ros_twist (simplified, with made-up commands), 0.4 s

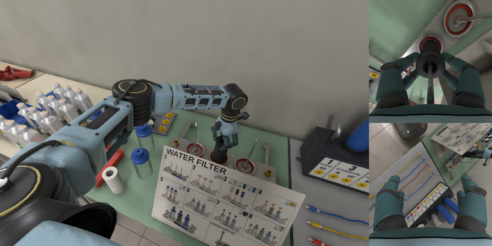R 375 -436 1254, 12 47 -88, 34 81 48, 112, tips 19 -66 131, 19 66 131, -19 66 131, -19 -66 131. L 570 164 975, 0 0 -100, -55 -84 0, 38, tips 19 27 131, 19 -27 131, -19 -27 131, -19 27 131. Base. Head 34 45. Camera 121 44 1516, 59 40 -70, 56 -83 0

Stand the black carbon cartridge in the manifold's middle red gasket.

right_twist: {linear: {x: 0.000, y: 0.000, z: 0.000}, angular: {x: 0.00, y: 0.00, z: 0.00}}
right_gripper: {position: 0.112}
right_thumb: {thumb_x: 0.000, thumb_y: 0.000, thumb_z: 0.000}
right_index: {index_x: 0.000, index_y: 0.000, index_z: 0.000}
right_middle: {middle_x: 0.000, middle_y: 0.000, middle_z: 0.000}
right_ring: {ring_x: 0.000, ring_y: 0.000, ring_z: 0.000}
left_twist: {linear: {x: 0.002, y: -0.001, z: -0.003}, angular: {x: 0.00, y: 0.00, z: 0.00}}
left_gripper: {position: 0.054}
left_thumb: {thumb_x: 0.000, thumb_y: 0.033, thumb_z: 0.001}
left_index: {index_x: 0.000, index_y: -0.040, index_z: 0.003}
left_middle: {middle_x: 0.000, middle_y: -0.038, middle_z: 0.003}
left_ring: {ring_x: 0.000, ring_y: 0.040, ring_z: 0.003}
cmd_vel: {linear: {x: 0.000, y: 0.000}, angular: {z: 0.000}}
head: {pan: 0.00, tilt: 0.00}
